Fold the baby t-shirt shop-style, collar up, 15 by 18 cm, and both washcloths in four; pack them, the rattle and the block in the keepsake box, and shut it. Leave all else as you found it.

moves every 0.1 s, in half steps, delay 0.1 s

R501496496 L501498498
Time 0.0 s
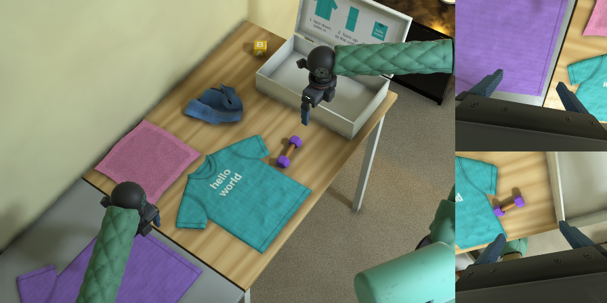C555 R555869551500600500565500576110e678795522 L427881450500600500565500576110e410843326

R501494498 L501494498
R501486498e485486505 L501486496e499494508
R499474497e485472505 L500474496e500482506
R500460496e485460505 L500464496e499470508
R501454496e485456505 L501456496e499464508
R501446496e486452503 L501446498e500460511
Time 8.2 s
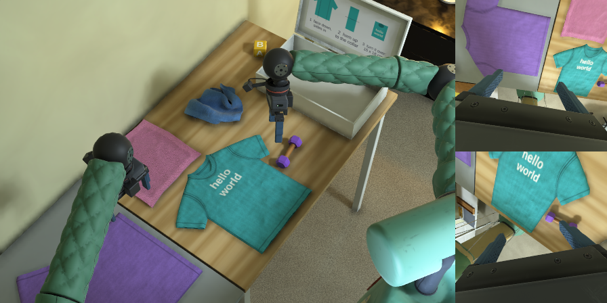C555 R519866529498594465485535593110e643837549 L427831450500600500565500576110e410792325

R433488485512472509500e416482512
R437488486512470507500e421480510
R438486489512470507500e422476508
R440486489512472507500e427478506
R443486491512474507500e428472504
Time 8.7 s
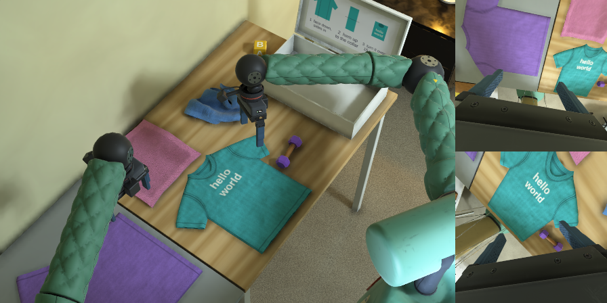C555 R502863526499597474458523588110e625830551 L427831450500600500565500576110e410792325

R448484490513474505500e435472502
R452482492513474505500e435472500
R454484493513476505500e436472499
R457486494511478504500e439472497
R461484495512480503500e448478497
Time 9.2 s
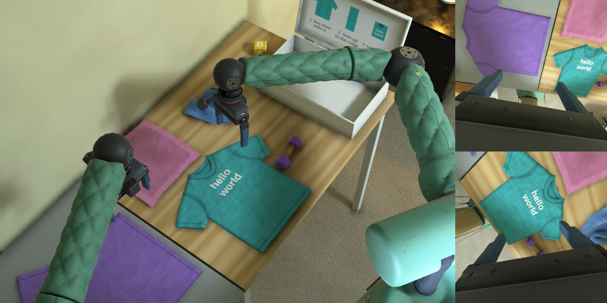C555 R488860525500599485438512578110e612821552 L427831450500600500565500576110e410792325

R465484495512482503500e450478496
R468484494510482502500e455478495
R474486496508484501500e461480495
R475488497508486501500e459480495
R477488498508488501500e465482495
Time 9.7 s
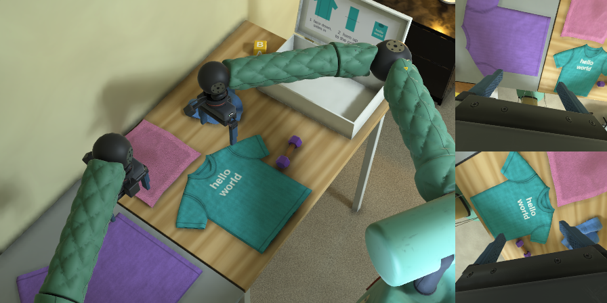C555 R480857524500600494426504567110e603814551 L427831450500600500565500576110e410793325

R482488497508490501500e470490495
R486488497506492500500e472490495
R491492496504492501500e474492496
R494494500502494501500
R494490500502498501500
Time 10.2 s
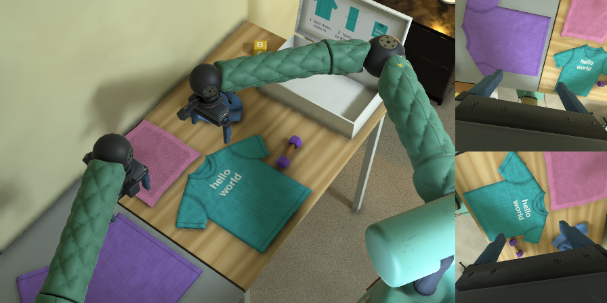C555 R475855524500600499421501561110e599810550 L427831449500600500565500576110e410792325

hold
hold
hold
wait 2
R503494497
hold
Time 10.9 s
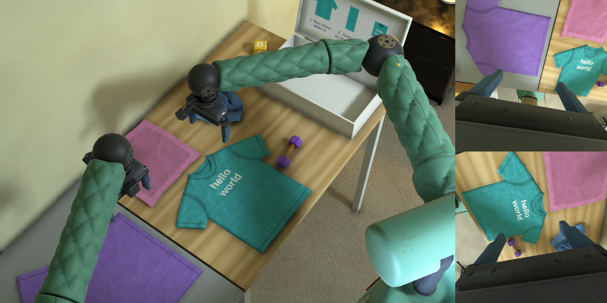C555 R475855524500600500420500561110e598810550 L427831450500600500565500576110e410792325

hold
hold
B500498500
B500489500
B500475500
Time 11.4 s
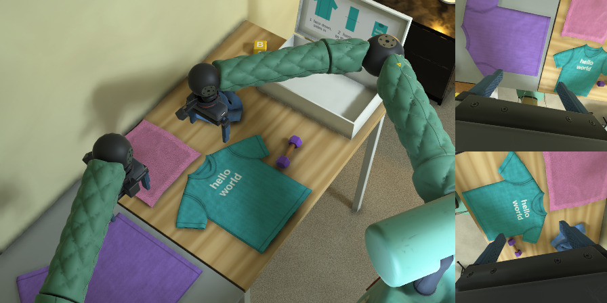C555 R475854524500600500420500561110e600810551 L428831450500600500565500576110e412792327

R509498506 B500462500
B500453500
B500451500
B500453500
B500464499
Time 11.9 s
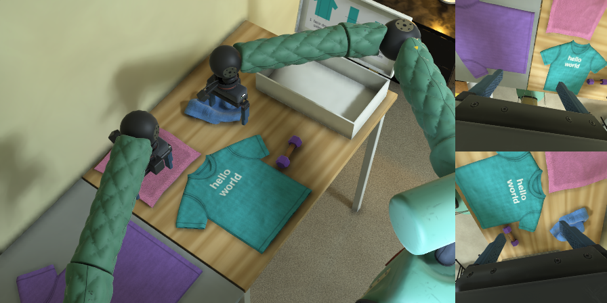C555 R492855543500600499421500561110e615810569 L444830469500600499565501576110e426792344

B500478499
hold
hold
L500498496
hold
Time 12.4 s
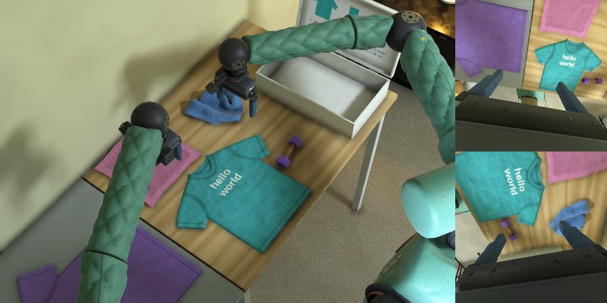C555 R494854545500600500420500561110e618810573 L446831471500600500565500576110e430792347

hold
hold
hold
hold
hold
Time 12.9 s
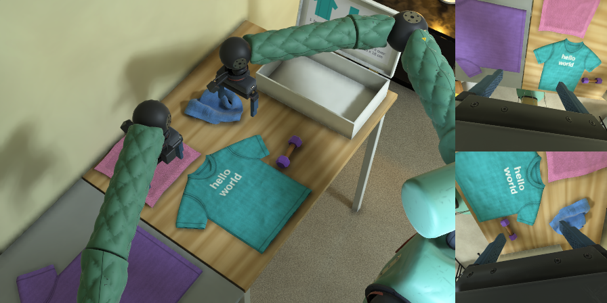C555 R495855547500600500421500561110e619810573 L447831473500600500565500576110e430792348

R501498498 L502504501500504500500
R500502500500500500493 L503512508500510500493
R500508500 L506526517500520500500
R499512502500500500493 L506536524500528500488
R499514502 L507542526500532500500
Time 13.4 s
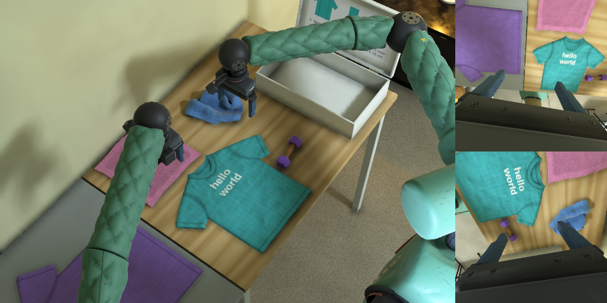C555 R494857547500600500421500561097e618811573 L448836476500600500575500566098e430795351

R497516501500500500495 L507544526502534501494
R498516499 L508546524502534501500
R498518499500500500495 L506546524500534500495e501522537
R498522499 L508546524500534500500e501524537
R498524499502500501494 L506544524500534500495
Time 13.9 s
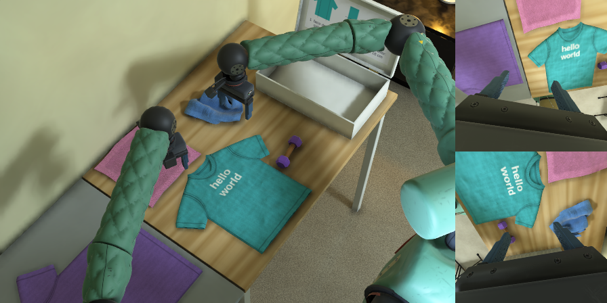C555 R493862547500600499421501561087e617813573 L449849483500600500592500540087e429801358

R498524499 L507546522500534500500
R498528499500500500495 L507546520502532501494
R498528499 L507548520502532501500
R498528499500500500494 L505548519502534501495
R500530500 L506548517500534500500e503528531
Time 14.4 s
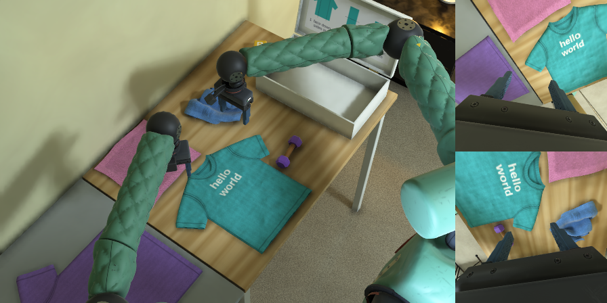C555 R493870548500600500421500561070e617817572 L450862489500600500599500510071e430808364

R500532500500498500495 L506546517500534500494e504524529
R501532498 L509546516500534500500
R499534497500500500494e484518496 L509550514500534500495
R498534499 L507548516502534501500
R498536499502500501495 L505548515502534501494
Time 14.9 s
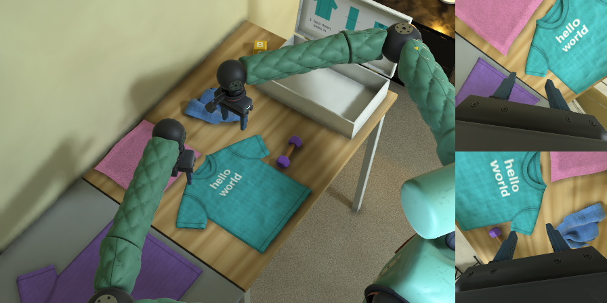C555 R492880548500600500420501560059e616820572 L452876494500600500598500479060e430814369

R501536498 L506548511500534500500
R501536498500500500494 L509548510500534500495e506526528
R501536498 L509548510502534501500e506524524
R501538498500500500496 L509548510502532501495
R501542498 L509552510500530500500
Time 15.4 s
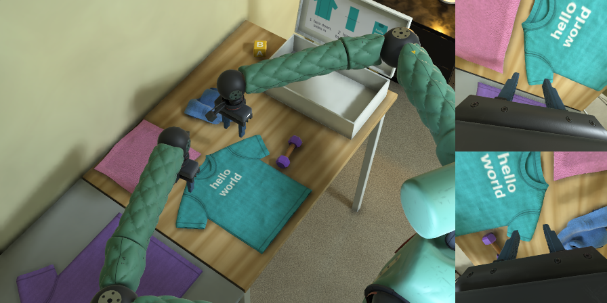C555 R492890548501600500420501560044e616825572 L453889497500600500587500450044e431820373

R501544498502500501497 L509554510500526500500
R501548498 L510556508500516500500
R501556498 L510560508502506501496
R501556498 L506556507502500501500e510532525
R501554498 L506552502
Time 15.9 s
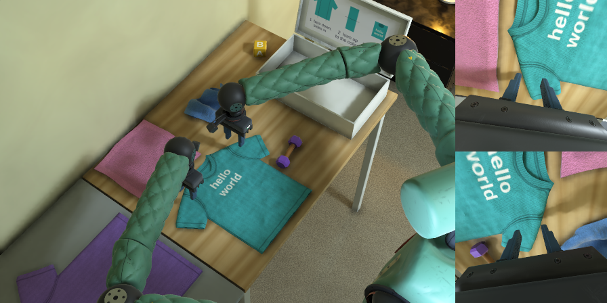C555 R492905548500600500420500560041e615832571 L456905500500600500580500440040e433828377

R501540498 L502536501
R501526496 L503526497
R501518496e487512495 L501518498
R501516498e487512495 L501518498
R500512500e487512495 L499512497
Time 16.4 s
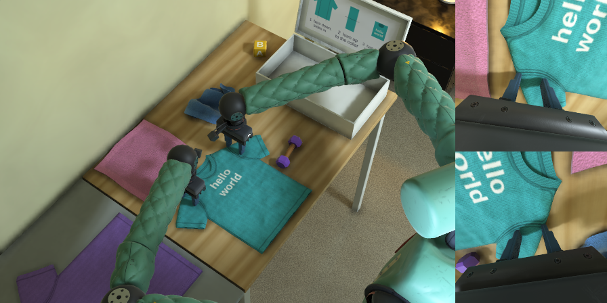C555 R492913548500600501420500560041e615836570 L456913500500600500580500440040e434832378

R501506498e487510495 L499506497
R501500498500500500497
R501500498500500500508 L501500498
hold
hold
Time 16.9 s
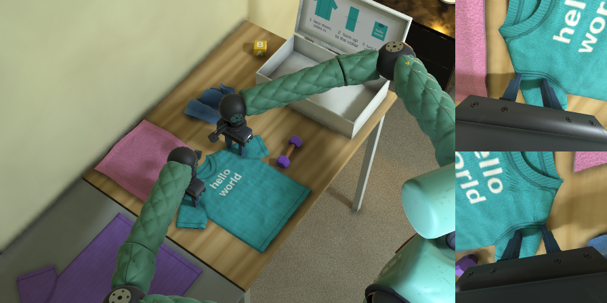C555 R492914548500600500420500560039e615836570 L456914500500600500580500440040e434832378

hold
hold
hold
R501502498500500500494 L501502498500500500493
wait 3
R501502498500500500494 L501502498499500502494
hold
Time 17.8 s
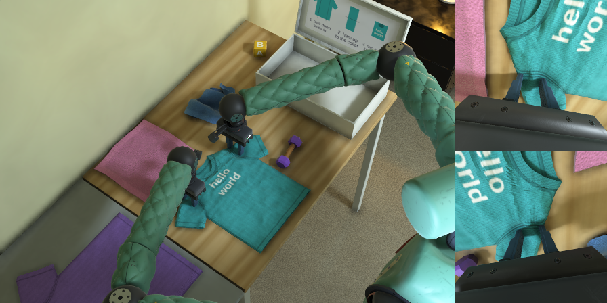C555 R492914548500600500420500560028e615836570 L456914500501600500580500440027e434832378

hold
R501502498502500501493 L501502498502500501494
hold
hold
R501502498500500500494 L501502498500500500494
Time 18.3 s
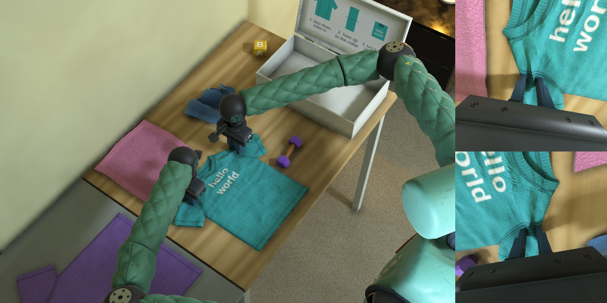C555 R492914548500600500420500560021e615836570 L456914500500600500580500440022e434832378

hold
hold
R500502500500500500492 L499502497500500500492
R500502500500500500492 L499502497500500500492
R501502498500500500495 L501502498500500500495
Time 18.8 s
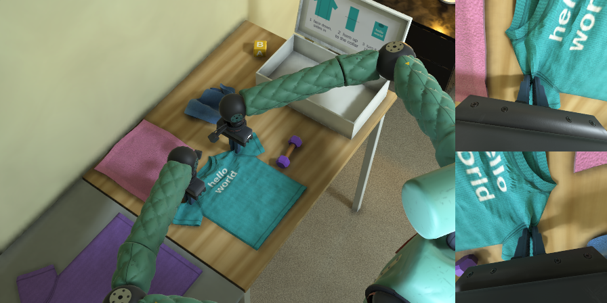C555 R492914548500600500420500560006e615836570 L456914500500600500580500440007e434832378

hold
hold
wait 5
R501496498 L501496496
R501490498 L501492496
R501480498 L501480498
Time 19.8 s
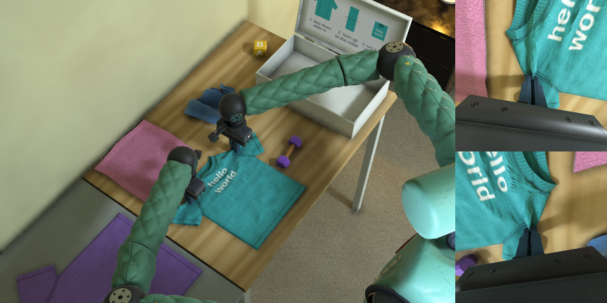C555 R492914548500600500420500560004e615836570 L456914500500600500580500440003e434832378

R501468498 L501468498
R501464496 L501462496
R501462496 L501464496
R501464496 L501466496e500484511
R501468498 L501468498e501488513
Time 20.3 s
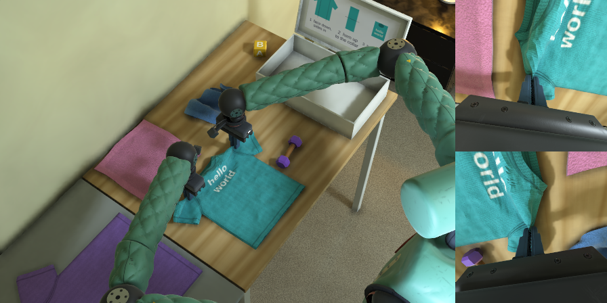C555 R492906548500600500420500560003e616833570 L456906500500600500580500440003e433828377

R500474500 L501474498
R500482500 L501484498
R501490498
hold
hold
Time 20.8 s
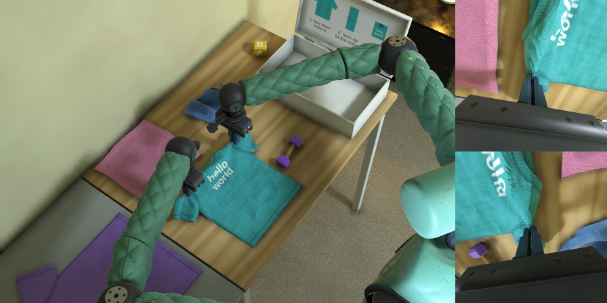C555 R492902548500600500420500560003e616831571 L456902500500600500580500440003e433826377

hold
hold
L501494496
L503494497
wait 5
R500486496 L498486495
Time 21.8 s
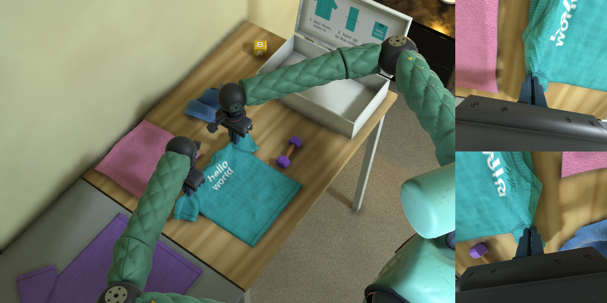C555 R492902548500600500420500560003e616831571 L456902500500600500580500440003e433826377

R498472495 L497472492
R493450491e479480498 L492450488
R488434487 L489434485
R485420483 L484420485
R487420484 L482422485e497466497
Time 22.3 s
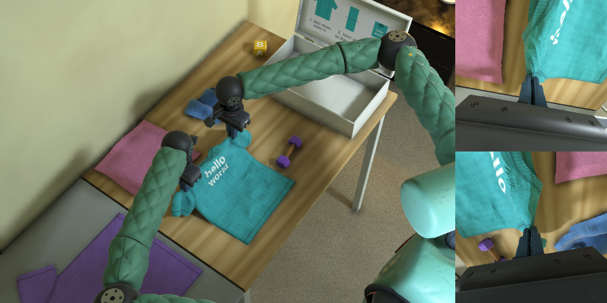C555 R489889546500600500420500560003e614825571 L454889498500600500580500440003e431820373

R484420487 L482422486e497464492
R483420489 L482418486e498464495
R481420488 L481420488
R480418490e462464492 L478418489
R478420491 L476420491
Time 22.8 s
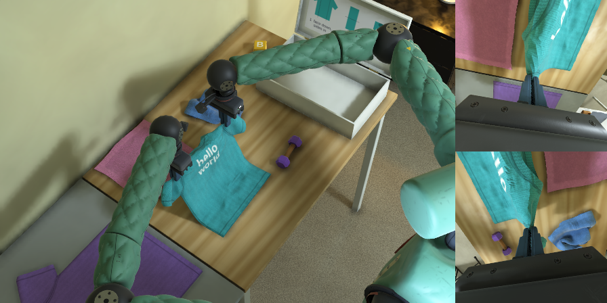C555 R485869544500600500420500560003e608816570 L448869495500600500580500440003e430810369

R476420495 L474420494
R474422496 L474422496
R472424500 L473426498
R471426502 L470426501e504470512
R473434502 L472432500
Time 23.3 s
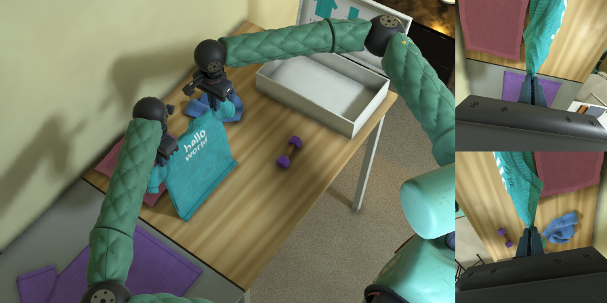C555 R477849543500600500420501560003e601807568 L440849495501600500580500440003e431801368

R475440503 L476440501
R480450501e463480485 L480450501
R484460502e466484487 L484462502
R489468502e470490488 L489468502
R491478501502500501500e474498490 L493476502
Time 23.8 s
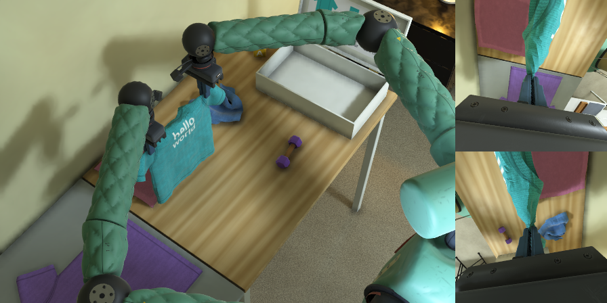C555 R471837544501600500420501560003e595801566 L435837495501600500580500440003e431795369

R496486500e478502491 L496486499
Re481502493 L498490499
L501496498
hold
hold
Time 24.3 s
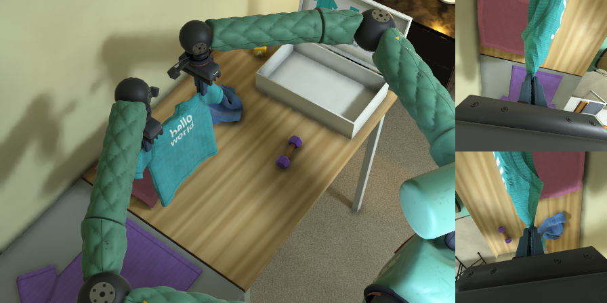C555 R470836544500600500420500560003e594800565 L434836495500600500580500440003e431795369

hold
hold
R504496501 L503496499
hold
hold
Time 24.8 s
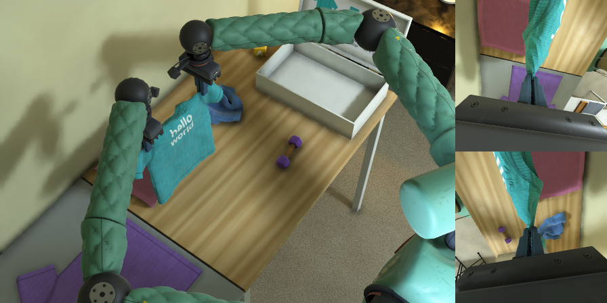C555 R471836545500600500420500560003e594800565 L434836495500600500580500440003e431795369

hold
hold
hold
hold
hold
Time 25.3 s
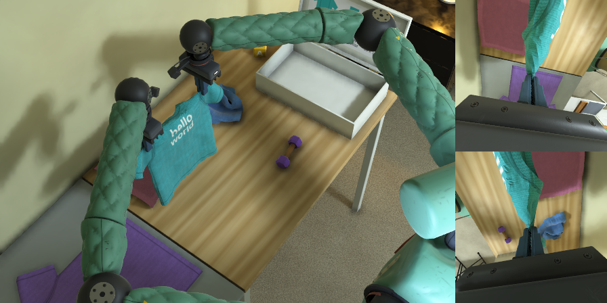C555 R471836545500600500420500560003e594800565 L434836495500600500580500440003e431795369

hold
hold
hold
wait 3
R505502498 L503502499501500503500
R505510498501500503500 L505510498
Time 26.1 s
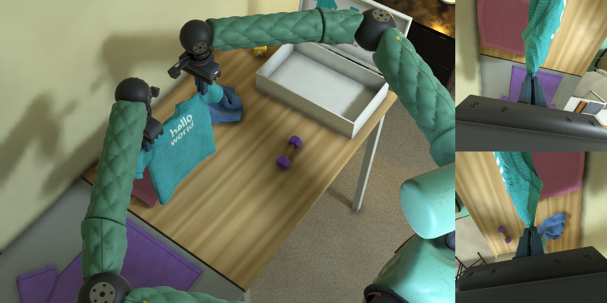C555 R471836544500600500420500560003e595800566 L434836495500600501580500440003e431795369

R508522495503500503500 L508522495503500503500
R514532492504500506500 L513532490504500506500
R521540485504500506500 L519538484504500506500
R527540480505500508500 L527538480506500507500e496522488
R533534476505500508500 L533534476505500508500e496514481
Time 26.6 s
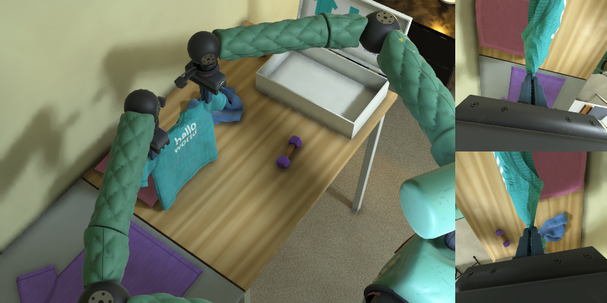C555 R474845542495600504420494560003e600805568 L438845493495600504580506440003e430799364

R539528472505500508500 L539528472505500508500
R541526471506500507500 L539526470505500508500
R539526470506500507500e525514508 L539526470506500507500
R537528471506500507500 L539530472506500507500
R534530473505500508500 L537530471505500508500
